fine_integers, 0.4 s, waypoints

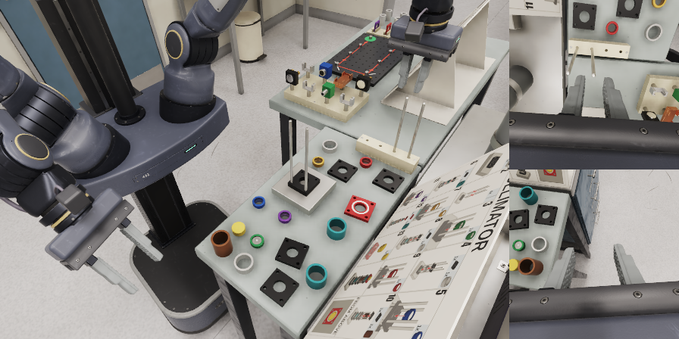R 510 -216 177, 60 22 -77, 35 -94 0, 48. L 572 397 224, 0 0 -100, -99 -12 1, 22. Base. Camera 834 -220 630, -56 41 -72, 67 74 -9
51018,-21613,17679,-28000,-5038,-10210,4761,57227,39670,22355,23475,-20800,-30,2199,0,0,0

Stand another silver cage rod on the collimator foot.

51020,-21617,17677,-28000,-5038,-10210,4761,57587,39511,16726,23471,-20795,-36,2199,-13,9,-4
